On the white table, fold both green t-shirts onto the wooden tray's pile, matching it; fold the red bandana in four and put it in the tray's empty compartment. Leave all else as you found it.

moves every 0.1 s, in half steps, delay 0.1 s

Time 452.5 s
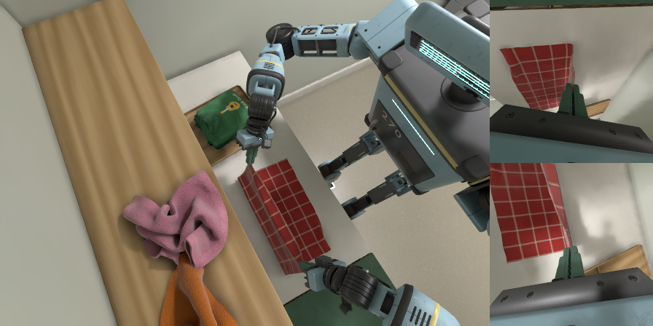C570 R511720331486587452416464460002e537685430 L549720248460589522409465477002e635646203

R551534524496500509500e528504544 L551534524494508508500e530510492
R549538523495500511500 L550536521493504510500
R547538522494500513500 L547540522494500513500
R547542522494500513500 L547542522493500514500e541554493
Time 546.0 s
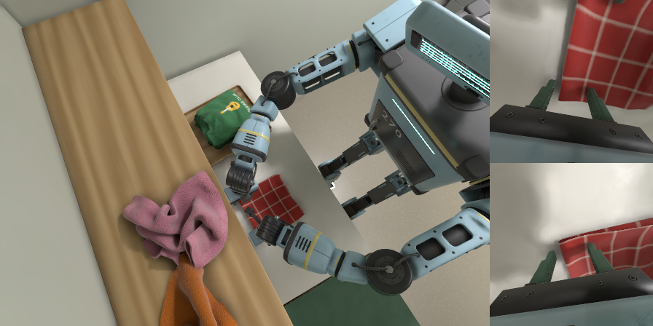C570 R503756307503600494588500548060e532685379 L521756274496600506587500549061e588672243

R500508500 L500508500
R500508500 L500508500
R500508500 L500508500
R498508499 L500510500
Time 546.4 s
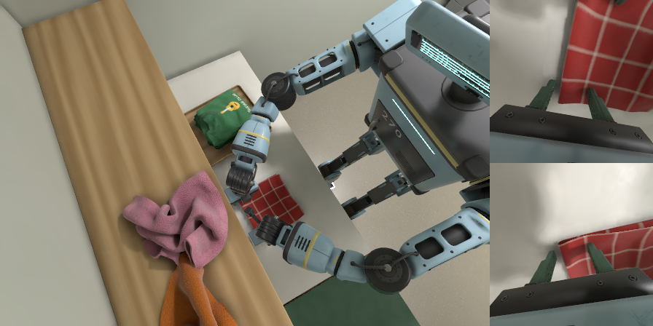C570 R503758307503600494588500548060e532686379 L521758274496600506587500549061e588673244

R499508497 L500510500
L500512500
R500506500
hold
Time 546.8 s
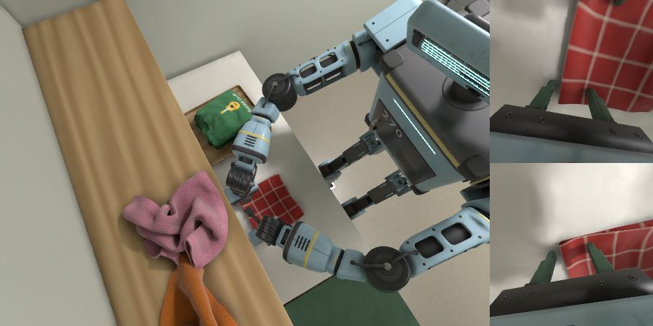C570 R503759307503600494588500548060e533686378 L521758274497600506588500548061e588673245

hold
R500506500500500500491 L500510500499500502491
R504506502 L504510502
R505506503499500502491 L507508503499500502491
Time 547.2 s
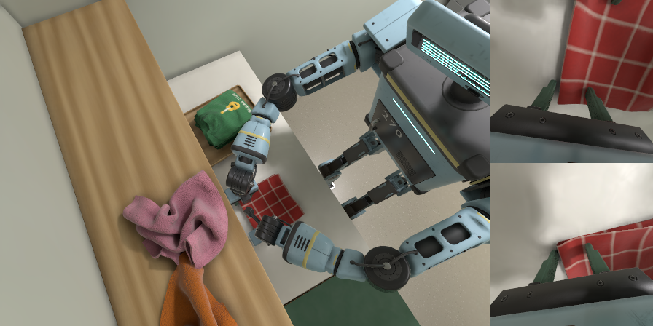C570 R503759307504600494588499548051e533686378 L521758274497600506588499548052e588673245

R509506504 L509508504499498502491
R508506506500500500491 L511508505499500502491
R510508507 L511508505499500502491
R508508506500500500491 L511508505500500500491
